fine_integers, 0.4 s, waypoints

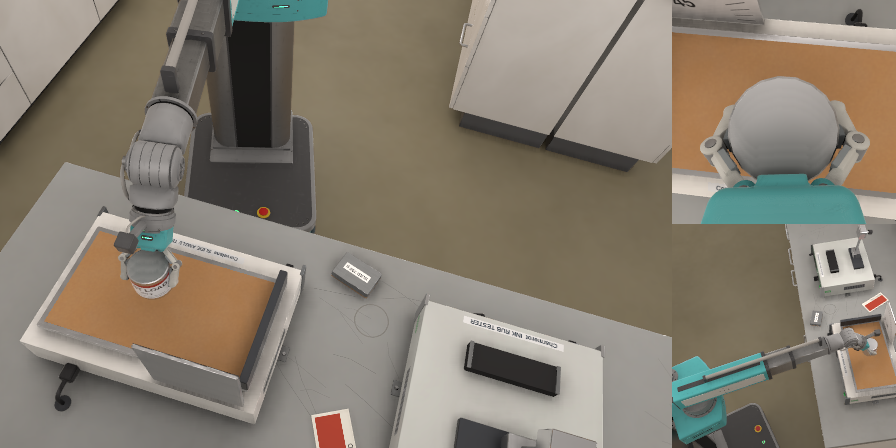R 872 -111 195, 63 -12 -77, -18 -98 0, 65. Camera 1264 95 1010, -52 11 -85, 5 99 10
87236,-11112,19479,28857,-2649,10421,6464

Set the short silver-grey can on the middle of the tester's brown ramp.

86814,-12147,19549,28989,-2210,10452,5279
